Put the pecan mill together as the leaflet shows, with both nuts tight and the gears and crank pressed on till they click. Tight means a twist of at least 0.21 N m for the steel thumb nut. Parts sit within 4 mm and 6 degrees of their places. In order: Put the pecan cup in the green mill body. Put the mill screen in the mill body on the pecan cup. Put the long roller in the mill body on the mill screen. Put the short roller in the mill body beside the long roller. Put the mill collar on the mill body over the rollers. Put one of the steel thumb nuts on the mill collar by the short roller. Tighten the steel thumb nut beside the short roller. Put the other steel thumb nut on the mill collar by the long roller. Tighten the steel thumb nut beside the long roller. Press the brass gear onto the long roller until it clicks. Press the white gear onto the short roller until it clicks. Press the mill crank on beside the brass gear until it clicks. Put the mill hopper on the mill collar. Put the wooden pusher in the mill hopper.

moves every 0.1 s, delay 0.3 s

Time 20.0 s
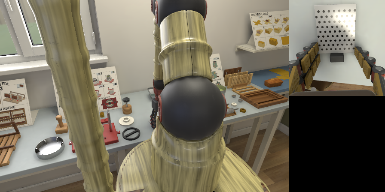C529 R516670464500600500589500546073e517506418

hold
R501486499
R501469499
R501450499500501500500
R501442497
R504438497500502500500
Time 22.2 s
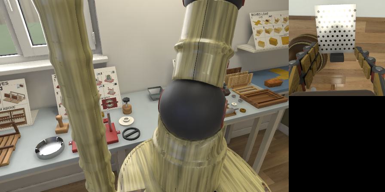C529 R582640444499600500594501535072e554481394

R493503551500502499500
R487514543
R489525530
R491522525
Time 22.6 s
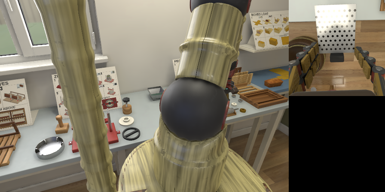C529 R592642455499600500595501532072e561488397

R492511528
R491503528
R491502523
R494499515
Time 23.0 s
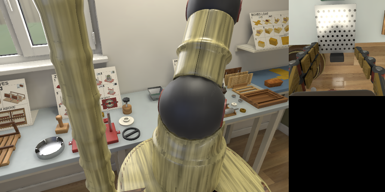C529 R587651469500600499595500531072e559499407

hold
hold
hold
hold
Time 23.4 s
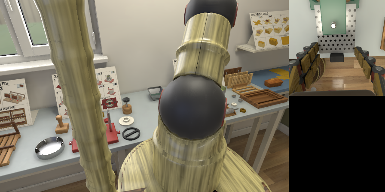C529 R584652478500600500595500531072e556504412

hold
R498498499
R498498498
hold
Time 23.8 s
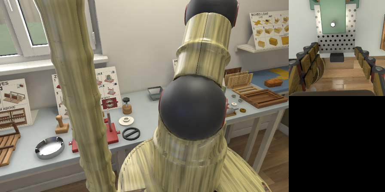C529 R585652478500600500595500531072e557504412

hold
hold
R499498501
R497499503
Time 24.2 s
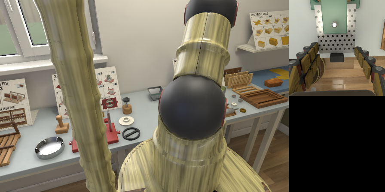C529 R584652478500600500595500531072e556504412

R497499504
R498498503
R498497502
R498498502
R498498502
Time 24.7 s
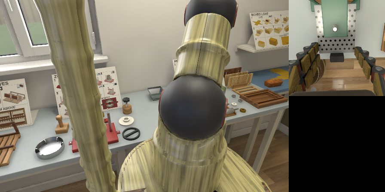C529 R584652479500600500595500531072e556505413

R498498503
R497498505
R497498507
R496497510
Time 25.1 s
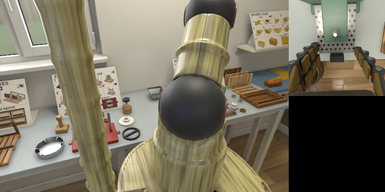C529 R583652480500600500595500531072e556505413

R495497513
R494498515
R494498515
R495498515
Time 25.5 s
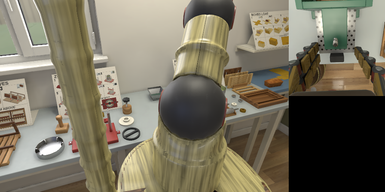C529 R582652483500600500595500531072e555507415

R495497515
R494498515
R494498514
R497498508
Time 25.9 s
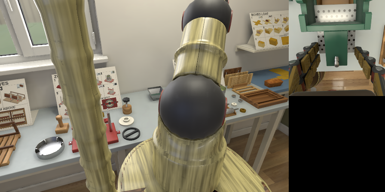C529 R580652490500600500595500531072e553510417

R499497502
hold
hold
hold
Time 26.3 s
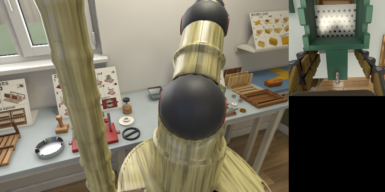C529 R578653496500600500595500531072e552514420

R499498499500500500513
hold
hold
hold
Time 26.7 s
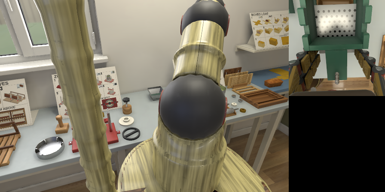C529 R578652496500600500595500531072e552514420

hold
hold
hold
hold
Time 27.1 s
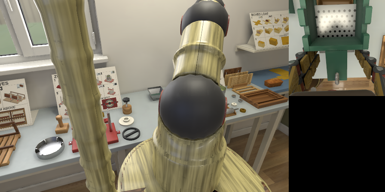C529 R578652496500600500595500531077e552514420

R500499497
R502502489
R504505481
R505506478
R505504482
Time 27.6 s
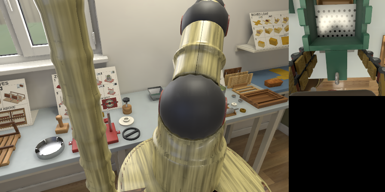C529 R578653496500600500595500531086e552514420

R502502488
hold
hold
R499498499500500500460
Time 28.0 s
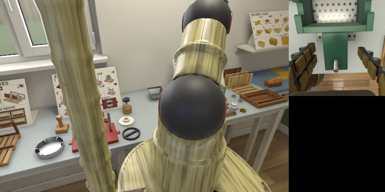C529 R581655489500600500595500531086e554512417

hold
hold
hold
hold
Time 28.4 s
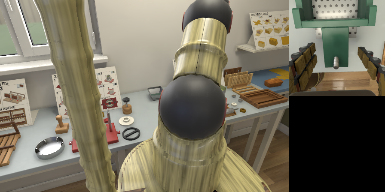C529 R581656488500600500595500531086e554512417

hold
hold
hold
hold
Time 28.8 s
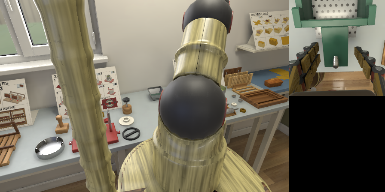C529 R581656488500600500595500531068e554512417

hold
R499497499
R498494502
R497492506
R496492509
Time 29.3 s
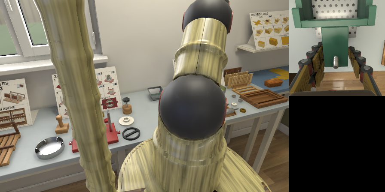C529 R581656488500600500595500531046e554512417

R496494510
R496496511
R496498510
R497498506
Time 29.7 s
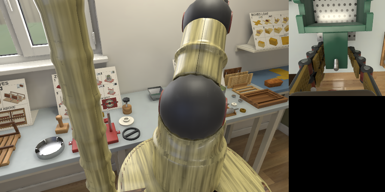C529 R580654490500600500595500531046e554512418

hold
hold
hold
hold
